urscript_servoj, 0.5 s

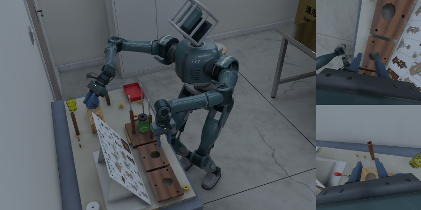R joints 105 47 -102 94 -123 61 65, 650 -265 197, 76 -9 -65, -13 -99 -1, 38. L joints 105 29 -102 62 -76 93 92, 587 226 160, 0 0 -100, 87 -49 0, 39. Torso joints 305. Base. Camera 1401 987 1252, -57 -55 -61, -67 74 -5
servoj([1.8397, 0.8273, -1.7852, 1.6359, -2.1497, 1.0656, 1.1338]) # right
rq_move(168) # right
servoj([1.8378, 0.5138, -1.7769, 1.0787, -1.3348, 1.6196, 1.6062]) # left
rq_move(165) # left
set_torso([0.305])
set_base([0.000, 0.000, 0.0000])

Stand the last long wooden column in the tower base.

servoj([1.6968, 0.7399, -1.7958, 1.3720, -2.1810, 0.8782, 1.0583]) # right
